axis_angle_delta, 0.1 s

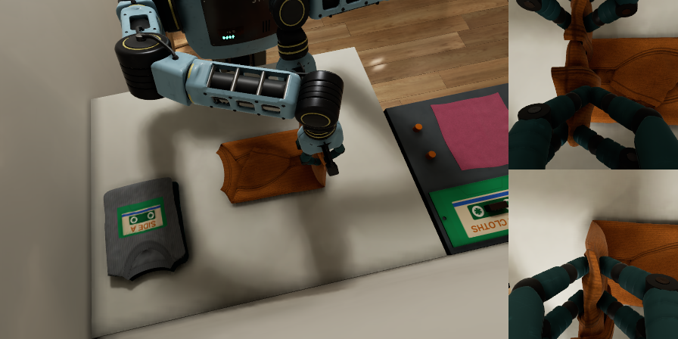R 496 82 171, 1 19 -98, -3 -98 -19, 3, tips 18 -9 130, 19 10 130, -19 8 130, -19 -10 132. L 381 70 183, 44 7 -90, -4 -99 -10, 0, tips 18 2 131, 19 -7 133, -19 -26 129, -19 -11 123. Base. Camera 716 -105 754, -35 5 -93, 24 97 -4

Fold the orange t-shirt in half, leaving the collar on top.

right position: -0.2 -2.3 -1.7; rotation: 1.00 0.04 0.01 1.5; gripper: 0.0; thumb: 0.0 2.9 -1.8; index: 0.0 -4.1 -3.2; middle: 0.0 -3.9 -3.1; ring: 0.0 4.2 -3.4
left position: -0.2 -2.5 -1.8; rotation: 1.00 0.07 -0.01 1.0; thumb: 0.0 -3.1 -2.2; index: 0.0 4.4 -3.8; middle: 0.0 3.6 -1.7; ring: 0.0 -2.4 -2.3
base: 0.0 0.0 0.0
